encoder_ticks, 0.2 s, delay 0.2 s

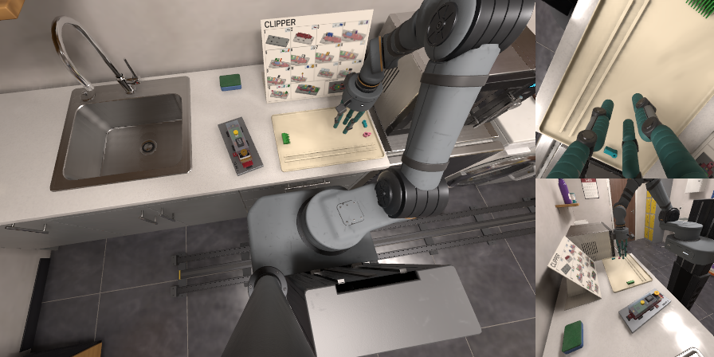R joints 81 -75 31 114 -9 40 -2, 422 -189 96, 0 1 -100, 27 96 1, 32. Torso joints 869. Base. Camera -5 160 766, 36 -5 -93, -15 -99 0
2968,1200,2403,3348,1943,2509,2024,32,869,0,0,2048

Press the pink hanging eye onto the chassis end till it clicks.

3035,1307,2501,3225,1925,2534,1702,32,870,0,0,2048
